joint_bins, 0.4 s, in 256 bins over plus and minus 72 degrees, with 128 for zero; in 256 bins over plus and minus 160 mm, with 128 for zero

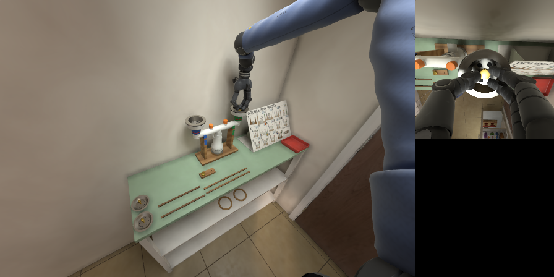R joints 130 23 -146 80 -59 42 -150, 914 -321 331, 0 0 -100, 33 -94 0, 13, tips 0 -19 177, 15 17 178, -15 17 178. Torso joints 728. Base. Head -8 38. Camera 143 -17 716, 78 -10 -62, -13 -99 0

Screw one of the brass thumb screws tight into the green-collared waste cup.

127 129 131 127 125 127 127 4 128 132 128 128 123 128 128 124 128 128 128 128 128 128 128
